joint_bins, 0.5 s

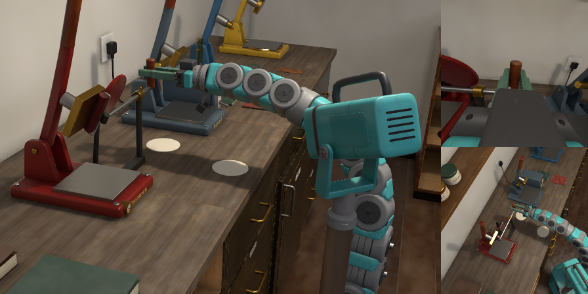R joints -36 -1 8 19 21 7 -36, 565 326 1048, 70 71 -1, 71 -70 0, 21. Torso joints 109. Camera -855 856 1485, 81 -43 -39, -46 -89 4

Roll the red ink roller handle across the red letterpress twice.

135 132 141 121 133 136 101 0 128
